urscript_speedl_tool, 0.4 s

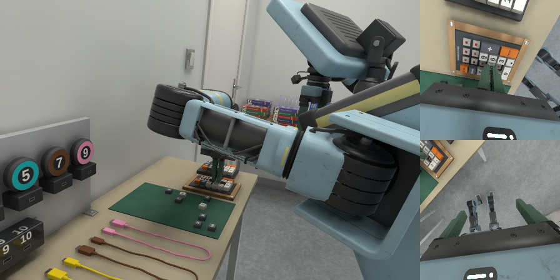R 331 166 888, 0 100 0, 69 0 73, 110. L 58 356 853, 0 100 -1, 95 0 -31, 5. Base. Camera 398, 3 27 96, 99 -10 0

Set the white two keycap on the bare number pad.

speedl(in_tool([0.000, 0.000, 0.000, 0.00, 0.00, 0.00]), a=5) # right
rq_move(0) # right
speedl(in_tool([-0.214, 0.003, -0.011, 0.00, -0.01, 0.17]), a=5) # left
rq_move(197) # left
set_base([0.000, 0.000, 0.000])
